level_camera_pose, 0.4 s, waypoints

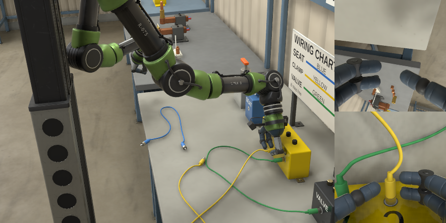R 303 799 1261, -3 99 10, -20 -10 97, 23, tips 0 -21 129, 12 19 130, -12 19 130. L -115 716 1825, 21 83 51, -97 22 5, 23, tips 0 21 129, 12 -19 130, -12 -19 130. Base. Camera 849, -2 45 89, 100 5 0
R576700565497599510480490597023t500500500i500500500m500500500 L471679706521583551403522505023t500500500i500500500m500500500 B500500500

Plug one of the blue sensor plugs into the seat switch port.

R564691555533594511462503593024t500499501 L471679706521583551403522505024
